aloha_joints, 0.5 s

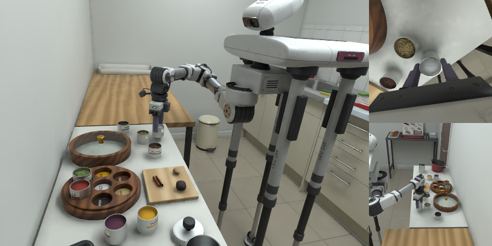R joints 93 101 -73 133 -70 94 -103, 545 -137 62, 1 0 -100, -58 -82 -1, 51. Torso joints 567. Base. Camera 827 805 485, -37 -85 -38, -93 37 7
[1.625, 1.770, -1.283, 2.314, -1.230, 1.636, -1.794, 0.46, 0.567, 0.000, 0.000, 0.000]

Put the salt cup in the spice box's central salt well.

[1.398, 1.917, -1.204, 2.141, -1.082, 1.667, -1.690, 0.40, 0.566, 0.000, 0.000, 0.000]
